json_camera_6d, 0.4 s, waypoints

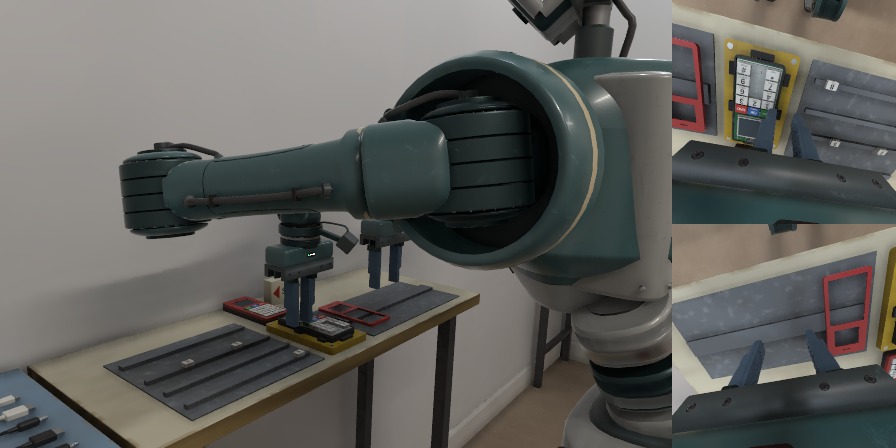R 95 107 1043, -3 99 17, -64 11 -76, 55. L -59 149 863, -2 98 17, -65 12 -75, 21. Base. Camera 341, 2 -98 -17
{"right": {"position": [0.095, 0.107, 1.043], "rotation": [0.767, 0.130, -0.629, -0.642, 0.113, -0.759], "gripper": 0.055}, "left": {"position": [-0.059, 0.149, 0.863], "rotation": [0.761, 0.131, -0.636, -0.649, 0.117, -0.752], "gripper": 0.021}, "base": [0.000, 0.000, 0.000]}

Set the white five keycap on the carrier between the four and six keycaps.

{"right": {"position": [0.095, 0.107, 1.043], "rotation": [0.766, 0.130, -0.629, -0.642, 0.114, -0.759], "gripper": 0.055}, "left": {"position": [-0.145, 0.161, 0.820], "rotation": [0.761, 0.129, -0.635, -0.648, 0.117, -0.753], "gripper": 0.021}, "base": [0.000, 0.000, 0.000]}
